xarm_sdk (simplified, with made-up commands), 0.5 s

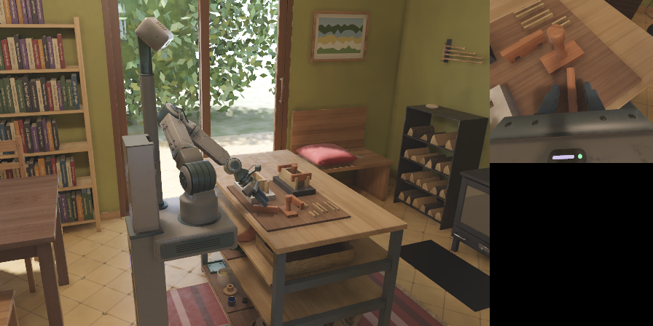R 406 199 69, 60 -34 -72, -50 -87 0, 42. Base. Camera -319 -1431 863, 34 88 -32, 94 -35 1
arm.set_servo_cartesian([405.9, 198.9, 68.9, 179.8, -43.8, -29.6])
arm.set_gripper_position(325)
base.move(0.0, 0.0, 0.0)

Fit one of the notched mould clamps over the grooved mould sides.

arm.set_servo_cartesian([405.7, 199.2, 49.9, 179.6, -43.8, -29.4])
